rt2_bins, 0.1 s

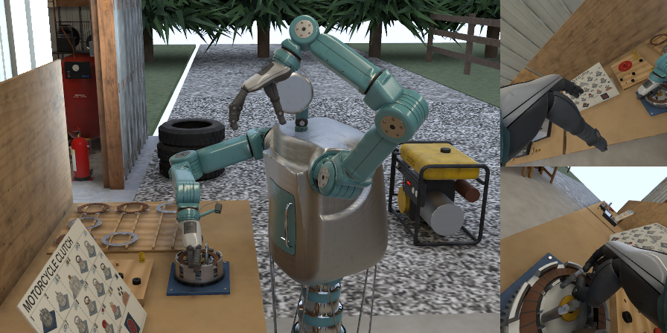R 433 121 53, -4 12 -99, 29 95 10, 6, tips 18 32 106, 18 62 108, 7 44 68. L 325 306 496, 0 0 -100, -100 0 0, 96, tips 15 12 123, 21 -106 124, 4 -106 125. Base. Camera 777 1563 776, -31 -91 -28, -95 33 0

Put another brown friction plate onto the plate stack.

0 128 127 130 128 128 128 244 128 128 128 128 128 128 128 128 128 128 128 128 128 128 128 0 128 128 128 128 128 128 128 128 128 128 128 128
